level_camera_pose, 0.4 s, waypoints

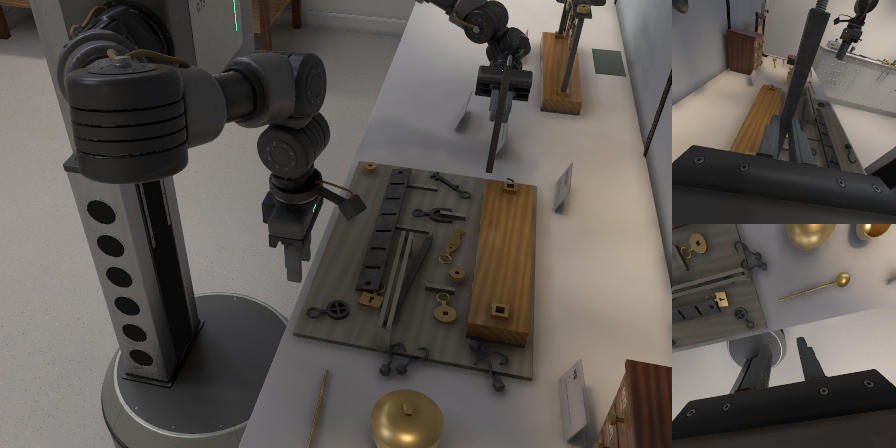R -50 666 719, 0 100 0, -24 0 -97, 36. L 335 700 1200, -23 24 -94, -97 0 24, 14. Base. Camera 1647, 0 64 77, 100 -1 0
R487667430500600500476500403036 L584675550477524406403500524014 B500500500

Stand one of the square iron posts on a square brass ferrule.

L593677542478524405403500523000
